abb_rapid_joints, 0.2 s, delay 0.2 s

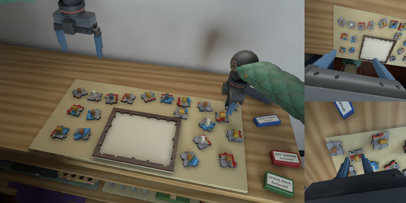R joints 119 60 -123 100 -77 80 -64, 777 -440 70, 0 0 -100, -99 -16 0, 34. L joints 119 36 -91 110 -62 97 -105, 639 63 320, 0 0 -100, 0 -100 0, 110. Torso joints 502. Camera 77 -316 733, 69 18 -70, 27 -96 2
T_ROB_R: MoveAbsJ [119.1,59.5,-123.0,100.0,-77.3,80.1,-64.2], vmax, fine, tool0;
T_ROB_R: g_MoveTo 33.9;
T_ROB_L: MoveAbsJ [119.4,36.4,-91.1,110.0,-62.4,97.0,-104.9], vmax, fine, tool0;
T_ROB_L: g_MoveTo 110.0;
Set_torso [502.2];

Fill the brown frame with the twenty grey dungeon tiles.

T_ROB_R: MoveAbsJ [117.3,59.1,-124.1,100.7,-78.4,77.3,-61.9], vmax, fine, tool0;
